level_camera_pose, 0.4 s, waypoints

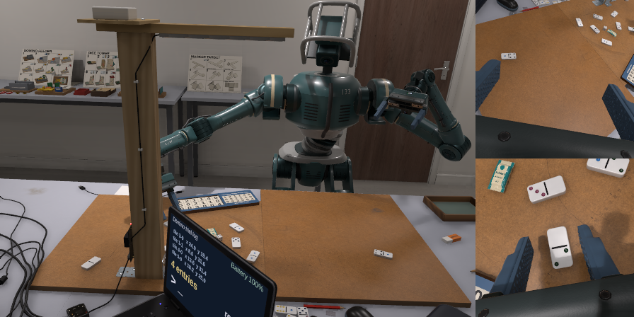R -192 600 1064, 47 77 -43, -68 0 -73, 49. L 515 312 1195, -59 55 -59, -73 -4 68, 110. Base. Camera 646, 1 36 93, 100 -3 0
R452650516547577457432500427049 L629578549441555441427496568110 B500500500

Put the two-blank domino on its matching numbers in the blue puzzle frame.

R452656515546577457432500427033
